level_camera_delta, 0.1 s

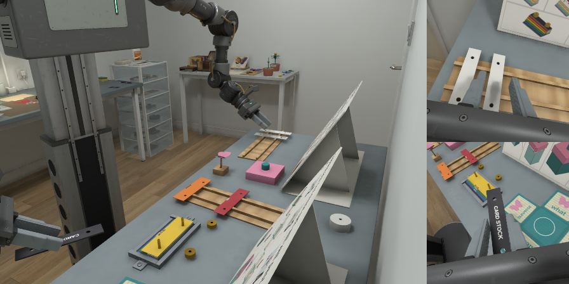R -286 343 447, 68 62 39, 50 0 -87, 27. L 209 425 1262, 70 60 -39, -48 0 -88, 38. Base. Camera 487, -1 37 93, 100 3 0

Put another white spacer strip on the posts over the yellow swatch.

R500500500500500500495 L501503499500500500500 B500500500
